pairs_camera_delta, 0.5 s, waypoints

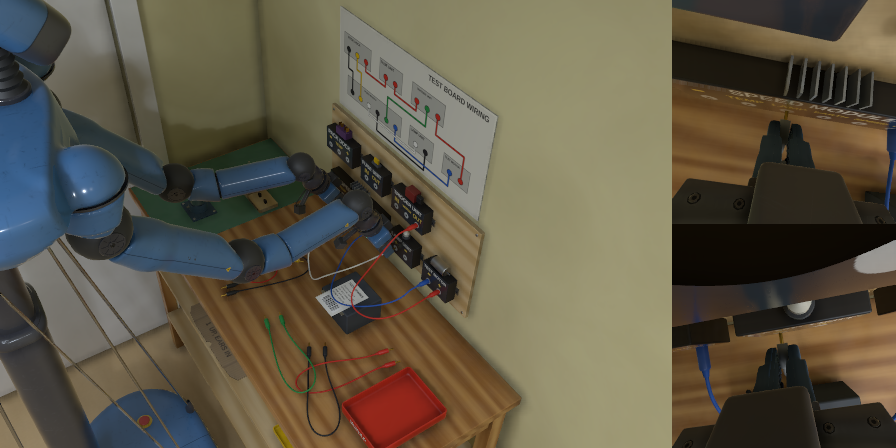R 131 67 1838, 36 50 79, 54 58 -62, 10. L 16 -57 1971, 47 40 78, 54 57 -62, 10. Base. Camera 1437, 0 -73 -68

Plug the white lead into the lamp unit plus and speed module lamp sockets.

R: position x=+9 y=-3 z=+4 rotation rx=+0.2 ry=+0.2 rz=-0.2 grip=-10 | L: position x=+8 y=-3 z=+4 rotation rx=+0.1 ry=+0.1 rz=-0.1 grip=-10 | base forward=+0 left=+0 turn_left=+0.0
